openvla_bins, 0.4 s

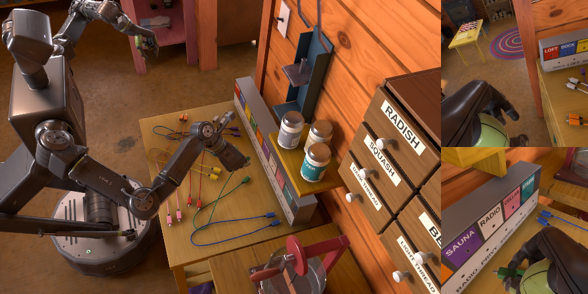R 88 46 1277, 40 16 90, 57 72 -38, 2, tips 15 35 124, 17 59 125, 7 45 63, -10 43 56, -22 42 51. L -281 -367 1412, 17 83 53, -87 38 -32, 12, tips 15 -27 125, 15 -65 125, 6 -44 74, -10 -40 66, -21 -39 59. Base. Camera 1125, 1 -62 -78

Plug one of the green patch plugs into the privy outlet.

117 74 160 145 143 168 0 128 128 128 128 128 128 128 128 128 128 128 128 128 128 128 128 128 128 128 128 128 32 128 128 128 128 128 128 128 128 128 128 128 128 128 128 128 128 128 128
